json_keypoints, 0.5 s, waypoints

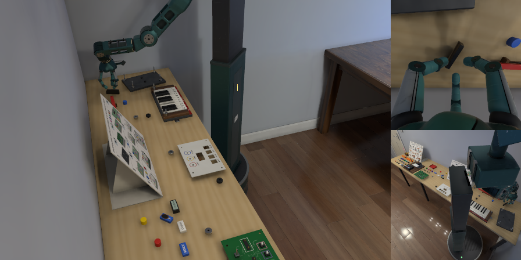R 507 237 57, -4 9 -99, -37 92 10, 36, tips 0 -27 152, 23 13 152, -23 13 153. Base. Camera -739 1554 954, 39 -72 -58, -89 -45 -3
{"arm": {"points": [512.2, 226.0, 176.6, 517.8, 210.9, 54.4, 496.9, 262.9, 60.0], "thumb": [0.0, -26.6, 152.4], "index": [22.8, 13.1, 152.3], "middle": [-23.0, 13.3, 152.8]}, "base": [0.0, 0.0, 0.000]}

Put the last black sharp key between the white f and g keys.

{"arm": {"points": [510.5, 224.5, 149.7, 516.6, 208.4, 27.6, 495.7, 260.8, 32.8], "thumb": [0.0, -26.5, 152.4], "index": [22.5, 12.8, 152.4], "middle": [-23.1, 13.5, 152.9]}, "base": [-0.2, 0.0, 0.000]}
